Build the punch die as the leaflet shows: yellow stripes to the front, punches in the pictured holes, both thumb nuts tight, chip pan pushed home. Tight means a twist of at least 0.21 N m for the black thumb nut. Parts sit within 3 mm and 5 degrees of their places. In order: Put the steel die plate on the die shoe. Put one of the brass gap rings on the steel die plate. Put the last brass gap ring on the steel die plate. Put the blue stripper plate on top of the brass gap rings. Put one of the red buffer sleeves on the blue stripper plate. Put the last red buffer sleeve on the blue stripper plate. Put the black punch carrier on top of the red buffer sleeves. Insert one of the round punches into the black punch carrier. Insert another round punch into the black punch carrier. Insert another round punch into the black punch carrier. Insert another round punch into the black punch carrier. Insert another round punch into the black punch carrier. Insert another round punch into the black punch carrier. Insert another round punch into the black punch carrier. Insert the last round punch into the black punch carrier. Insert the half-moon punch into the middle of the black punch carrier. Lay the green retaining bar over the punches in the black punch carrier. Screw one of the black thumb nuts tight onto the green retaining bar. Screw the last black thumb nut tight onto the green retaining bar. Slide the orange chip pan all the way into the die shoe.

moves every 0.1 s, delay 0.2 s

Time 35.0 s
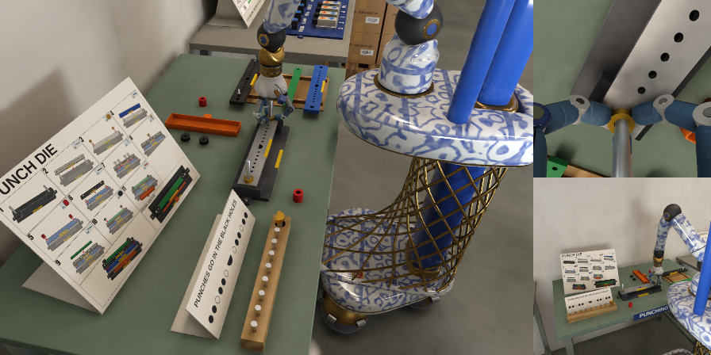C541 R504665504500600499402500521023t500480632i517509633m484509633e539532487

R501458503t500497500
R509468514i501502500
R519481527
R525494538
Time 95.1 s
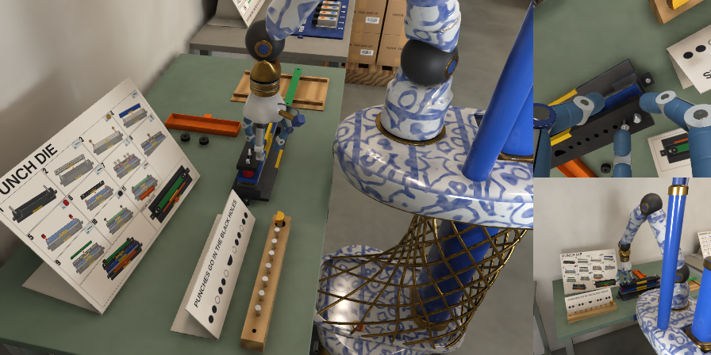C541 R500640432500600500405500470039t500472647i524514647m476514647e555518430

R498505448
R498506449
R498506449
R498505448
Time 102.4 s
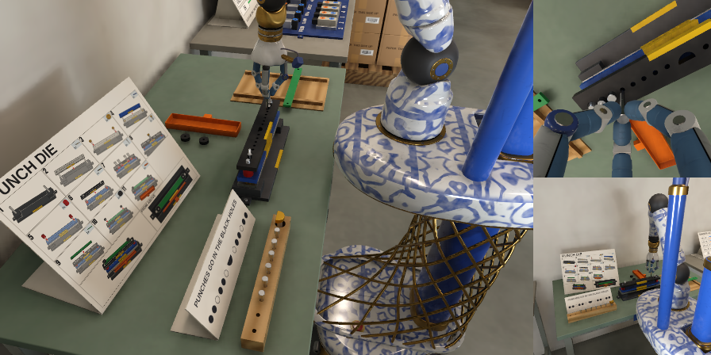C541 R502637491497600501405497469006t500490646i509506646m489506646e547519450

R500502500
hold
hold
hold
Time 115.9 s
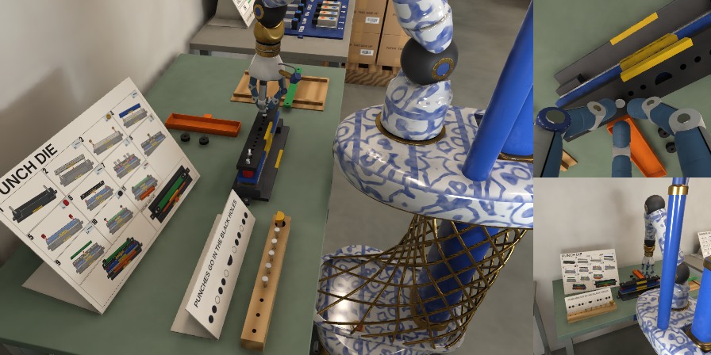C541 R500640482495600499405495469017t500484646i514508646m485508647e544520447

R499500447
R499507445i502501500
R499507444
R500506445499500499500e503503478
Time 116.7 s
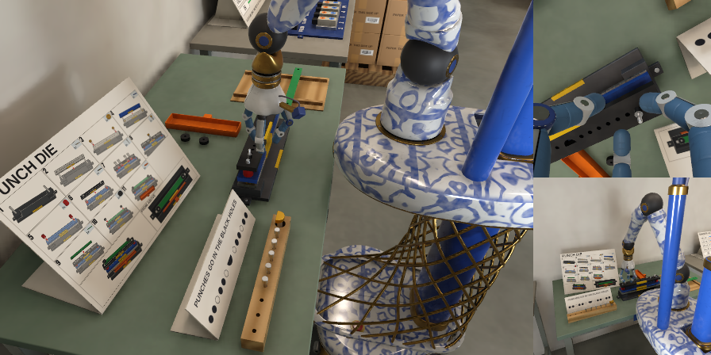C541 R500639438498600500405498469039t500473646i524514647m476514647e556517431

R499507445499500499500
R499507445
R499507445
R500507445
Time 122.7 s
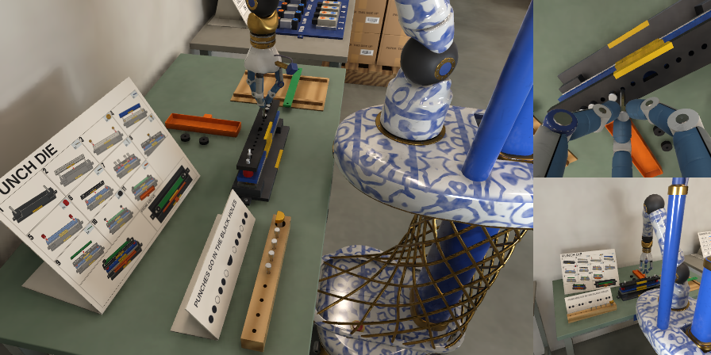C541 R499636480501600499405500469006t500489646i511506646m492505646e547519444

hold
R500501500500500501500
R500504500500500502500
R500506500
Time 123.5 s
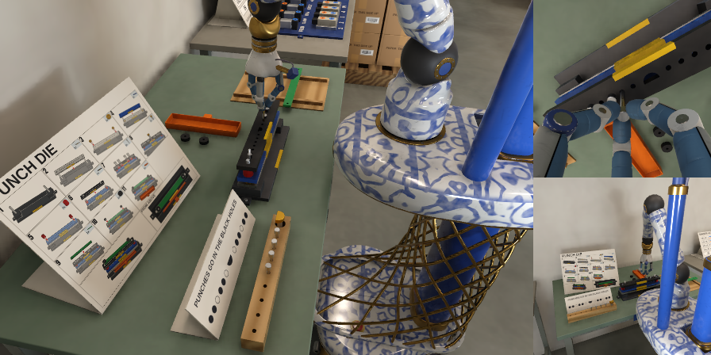C541 R499638480499600499405498469006t500489646i511506646m491505646e546519444

hold
R500510500
R500519500
R500520500
R501516500500500501500
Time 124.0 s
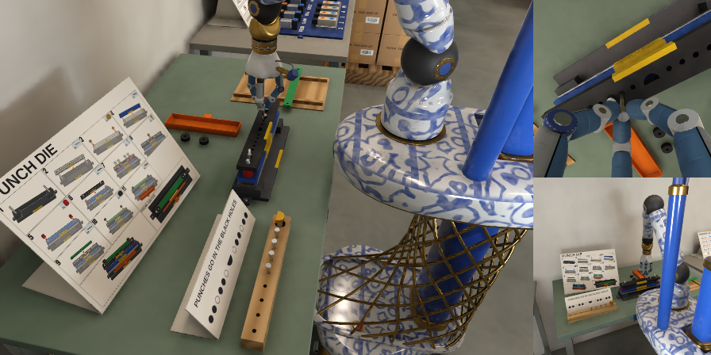C541 R499640480499600499405498469006t500489646i511506646m491505646e544520444

R501509500
hold
R500500500
hold
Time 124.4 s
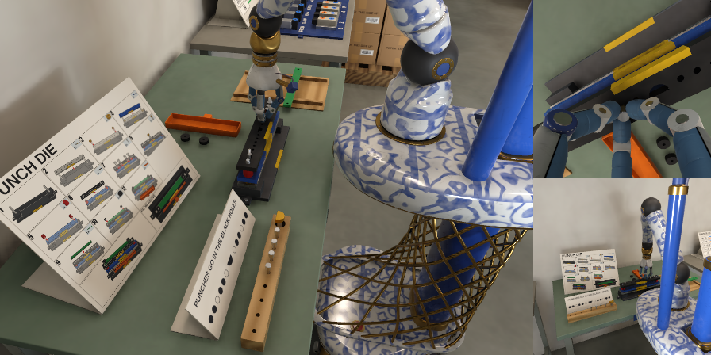C541 R499647480498600499405498469006t500489646i511506646m491505646e540523446

Rt500509496i489493494m511494494
Rt500503499i496498498m504498498
Rt500499500i501500500m499500500
Rt500499500i501501500m499500500
Rt500498500i501501500m499501500
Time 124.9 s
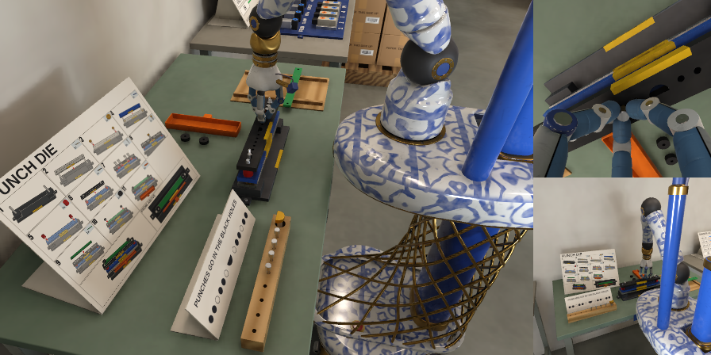C541 R499647480498600499405498469007t500489647i512506646m491505647e540523446

Rt500498499i502501499m498501499
Rt500494499i505503499m494504499
Rt500489500i509505500m489506500
Rt500487501i510506501m488507501
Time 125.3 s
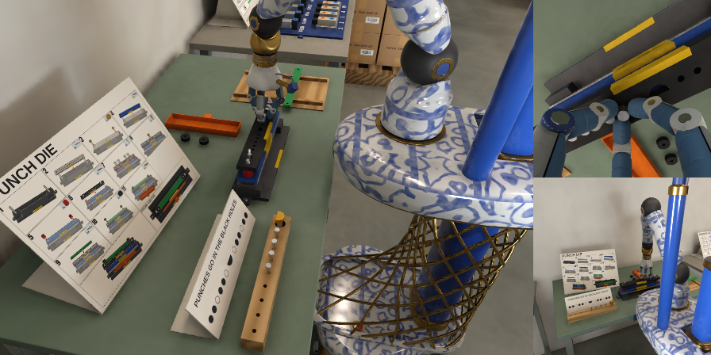C541 R499647480498600499405498469011t500486647i513508646m489506647e540523446

Ri507504501
Rm495503500
hold
hold
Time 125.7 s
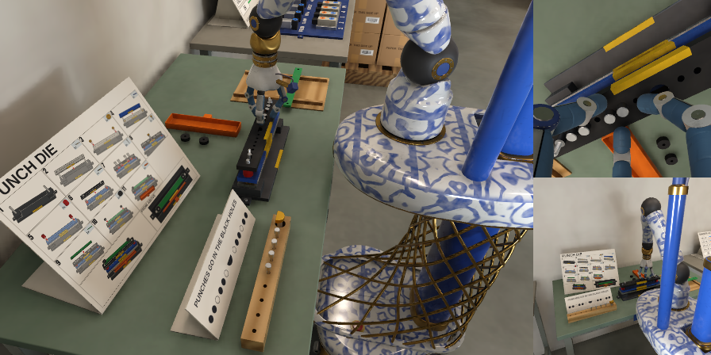C541 R499647480498600499405498469036t500474647i523513647m478512647e540523446

hold
R500498500
R500488500
R500476498e516491493
R500471486
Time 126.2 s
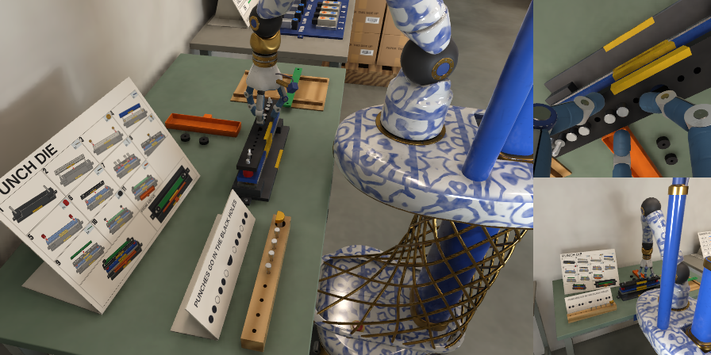C541 R499647480498600499405498469039t500472647i524514647m476514647e540523446

R500473472
R500487460
R500501452
R500506449
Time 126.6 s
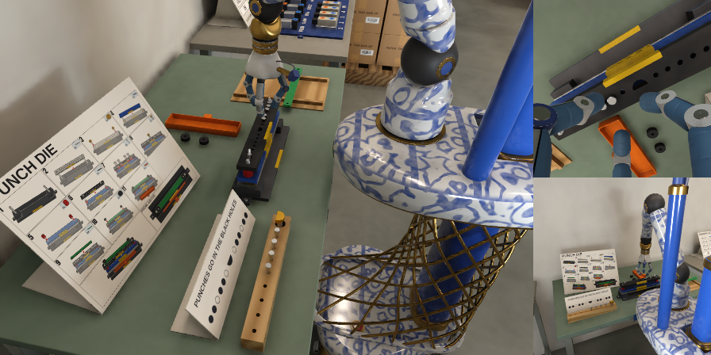C541 R499636474498600499405497469039t500472647i524514647m476514647e550517442

R501507449
R501507449
R500507449
R500507448e503506477
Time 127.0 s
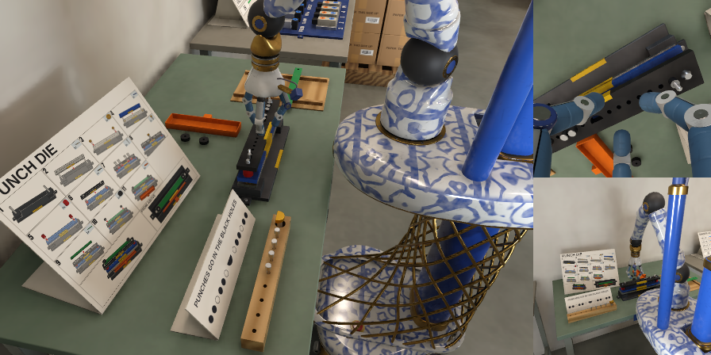C541 R500637453498600500405498469039t500472647i524514647m476514647e554517435

R501507449499500499500e503507475
R501506449
R501507449
R501507449
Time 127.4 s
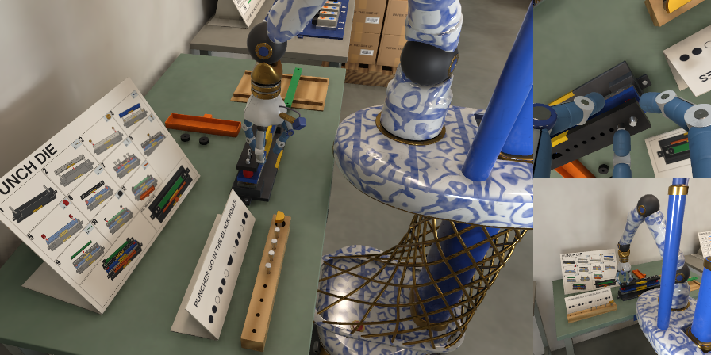C541 R500641430499600500405499470039t500472647i524514647m476514647e556519425

R501507449
R501507450
R500507450e503514474
R500507449499500500500
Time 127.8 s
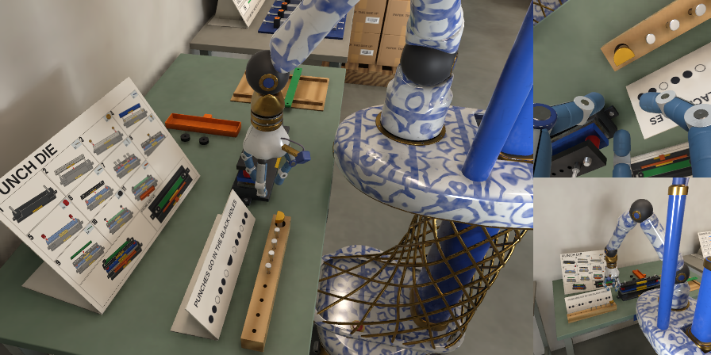C541 R501644408500600500405500470039t500472647i524514647m476514647e557523414

R501507449
R501508450
R501510455499500500500
R501515469
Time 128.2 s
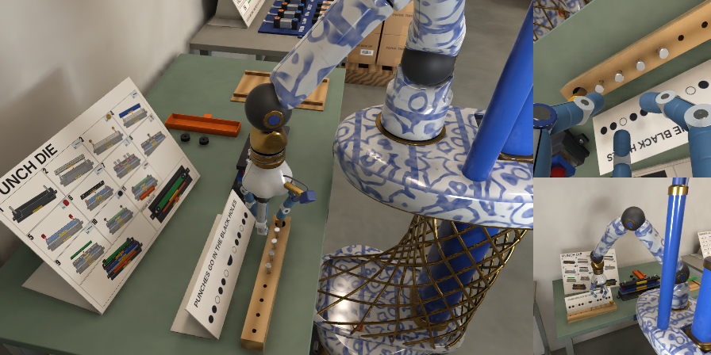C541 R501647385500600500405500470039t500472647i524514647m476514647e558530403

R500519485
R499513495
hold
hold
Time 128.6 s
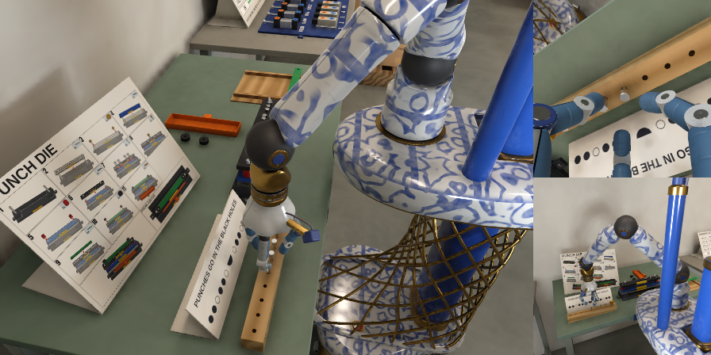C541 R501653371500600500405501470039t500472647i524514647m476514647e557537395

hold
R501503501t500504500i497498500m503499500
R501508501t500506500i495497500m504498500
R501511501t500506500m504498500e498507494
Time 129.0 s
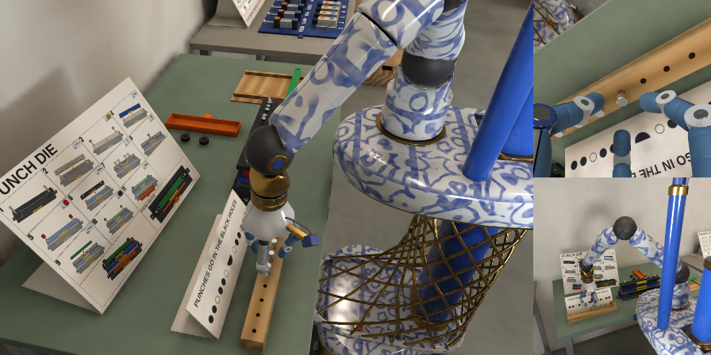C541 R501654371500600500405500470039t500472647i524514647m476514647e557538395

R500512500t500506500i495497500m504497500
R500511500t500506500i495497500m504497500
R500508500t500506500i495497500m504497500
Rt500506500i495497500m505498500
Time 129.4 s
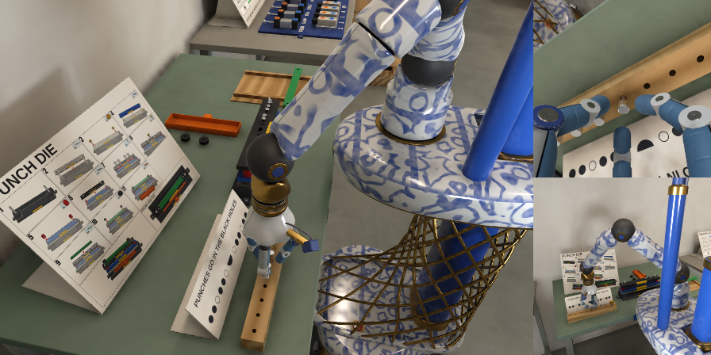C541 R501659371500600500405500470028t500479647i519511647m480512647e556540393

Rt500506500i495497500m505498500
R500500500t500506500i495497500m505498500
Rt500506500i495497500m505497500
Rt500506500i494497500m505497500
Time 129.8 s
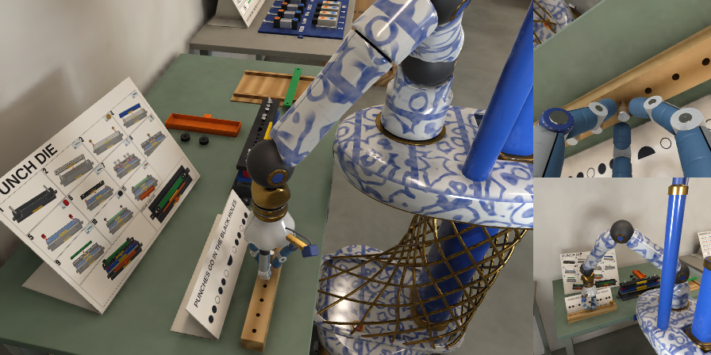C541 R501661371500600500405500470015t500486647i513508647m485509647e555541392

R500498501t500503499i497499499m502499499
R500489501t500507496i492495495m507496496
R500478500t500511493i486492490m513492491
R500470501t500513492i484490488m516490489
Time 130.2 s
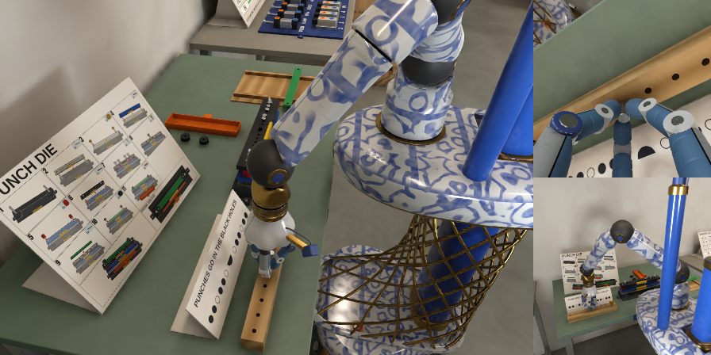C541 R501661371500600500405500470008t500490648i511506648m488508648e555541392

R499467506500498500500t500512493i485491490m515491490
R497469521500491500500
R495472536501485500500
R494475545501482499500e500479529
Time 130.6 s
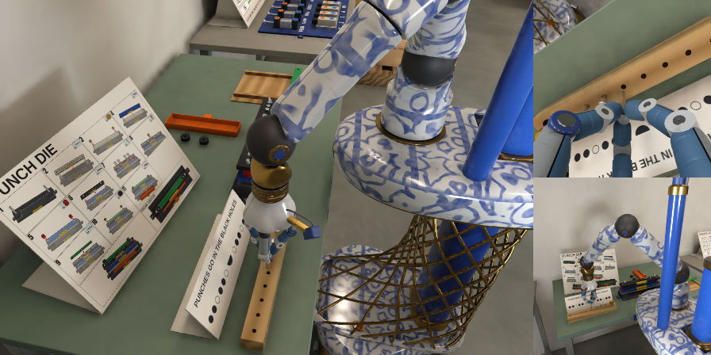C541 R501649372500600499405500469006t500491647i510506646m489507646e559534397

R493478548501481499500e500481530
R493480549501480500500e499482532
R494480549501480500500e500483532
R494480549501481499500e501486530
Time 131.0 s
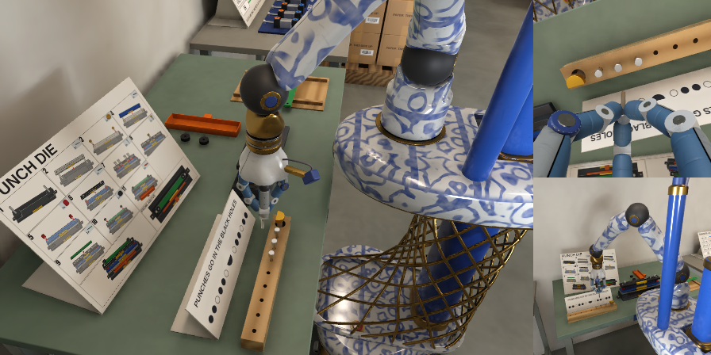C541 R499638390500600499416499446006t500491647i510506646m489507646e559525410

R493480549501480499500e502488529
R493480549501480500500e503489528
R493480550501480500500e504490526
R493481550501480500500
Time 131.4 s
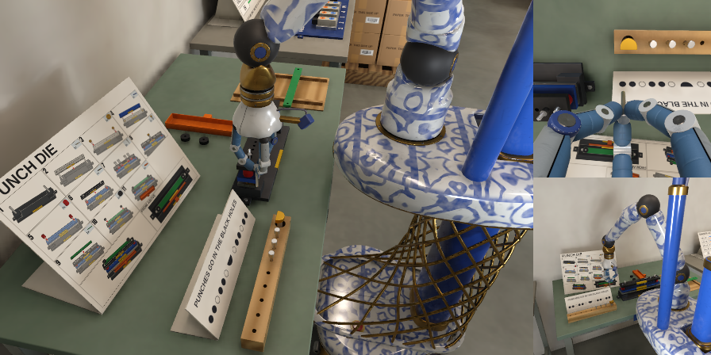C541 R496629411500600499436499423006t500491647i510506646m489507646e560518425

R494484548501481500500
R494496544501483500500
R495509539501484499500
R496521527501489499500
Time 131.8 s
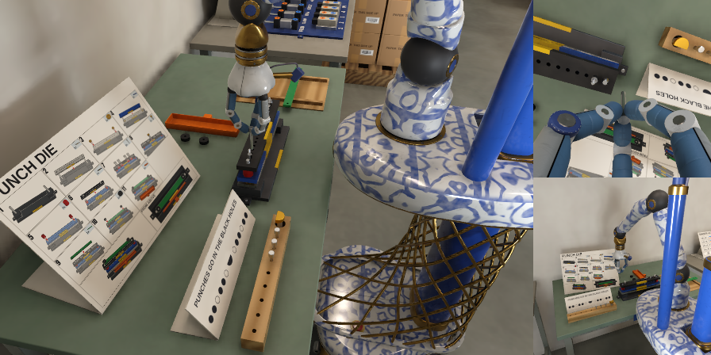C541 R493621433500600498462498408006t500491647i510506646m489507646e561514436

R498528515501495500500
R500529506501498501500
R500524502
R500513500
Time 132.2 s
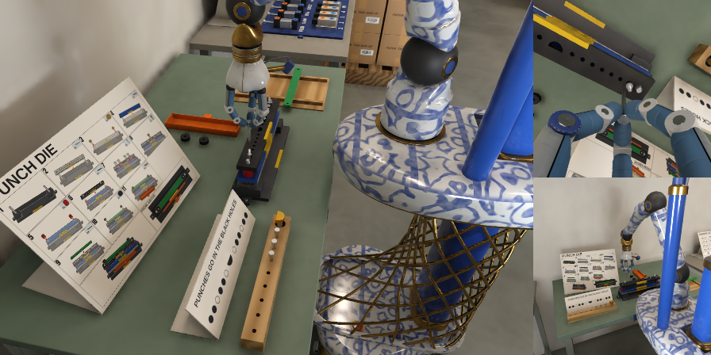C541 R492629445501600499478499402006t500491647i510506646m489507646e554516437

hold
hold
hold
R502500502m515492492
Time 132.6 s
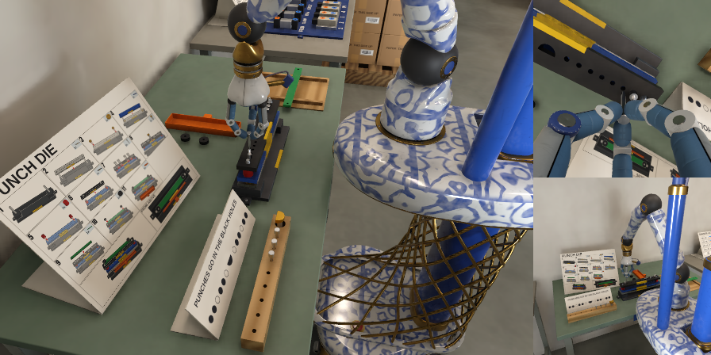C541 R492636445500600499479499402006t500491647i510506646m489507646e550518435

R503501502499499501500
R503503501
R501504501500500501500
R500506500
